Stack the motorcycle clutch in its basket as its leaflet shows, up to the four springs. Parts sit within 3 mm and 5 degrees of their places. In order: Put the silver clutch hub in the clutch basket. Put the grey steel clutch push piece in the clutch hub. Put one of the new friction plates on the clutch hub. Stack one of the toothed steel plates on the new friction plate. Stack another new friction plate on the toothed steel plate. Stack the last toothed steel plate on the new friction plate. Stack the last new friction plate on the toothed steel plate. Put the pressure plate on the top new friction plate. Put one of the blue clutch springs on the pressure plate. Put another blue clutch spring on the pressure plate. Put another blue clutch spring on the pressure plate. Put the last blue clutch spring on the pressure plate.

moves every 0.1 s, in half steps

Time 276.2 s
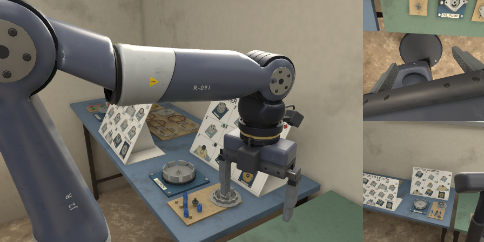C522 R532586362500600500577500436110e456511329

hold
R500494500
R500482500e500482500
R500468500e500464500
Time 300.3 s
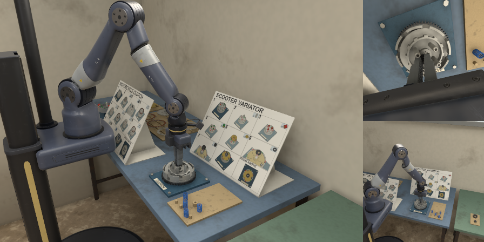C522 R496643499500600501550501414007e456512512

R496510502
R496512502
R496512502
R495510501
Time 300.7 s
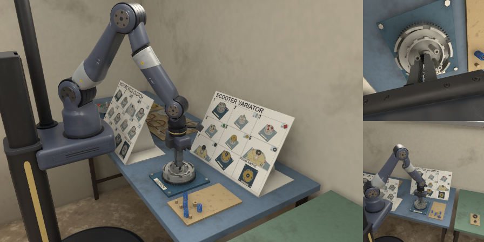C522 R496645499500600501550500414007e457513512

R495512501
R500500500500500500500
R499498502
hold
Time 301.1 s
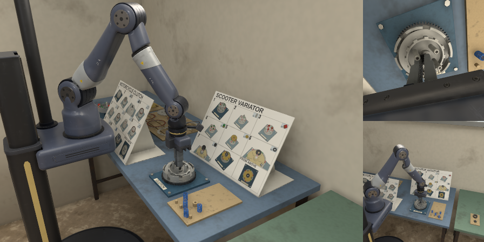C522 R496645499500600501550500414007e457513512

R497498501
hold
hold
R497498501
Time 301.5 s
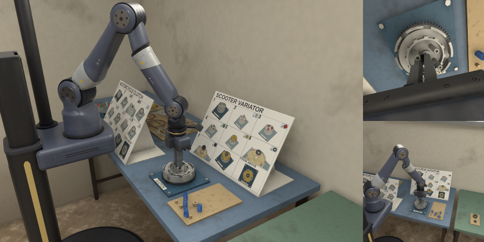C522 R496645499501600501550500414007e457512512

R497486501499500502500
R497472501
R500462500
R501458498
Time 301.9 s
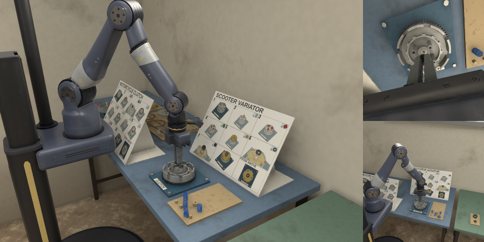C522 R495640499500600500550500414007e454509513

R499456497
R499454497
R501454494500504500500
R504456489500510500500
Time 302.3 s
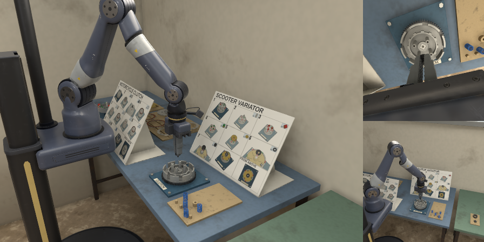C522 R496630499500600500549500413007e448504515

R507476476500518500500
R511498465500524500500
R515510455500530500500
R515510451498534499500
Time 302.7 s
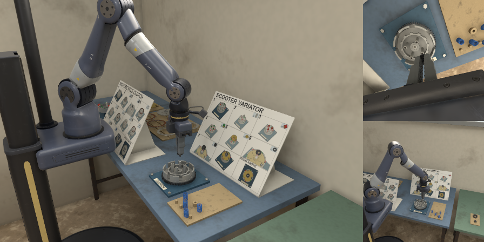C522 R498628491500600501533501406007e448505512

R516512449498536499500
R516512449500536500500
R516512449500536500500
R515510451498536499500
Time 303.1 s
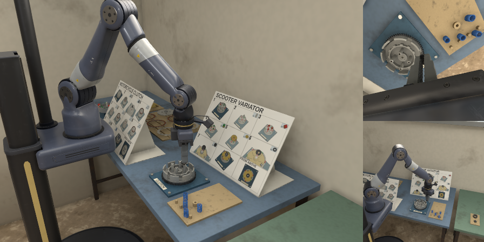C522 R502631480500600500507501400007e451510506

R516510449498536499500
R516512449500534500500
R515512451499534502500
R515510451499536502500
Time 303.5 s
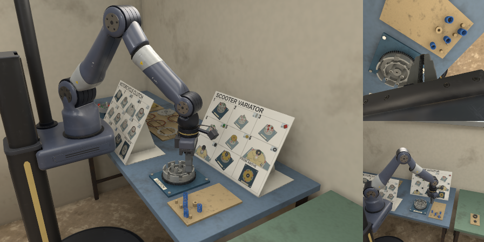C522 R505633469499600500480500402007e454515499

R516510449498536499500
R515514451498534499500
R513528459500530500500
R509542468500522500500
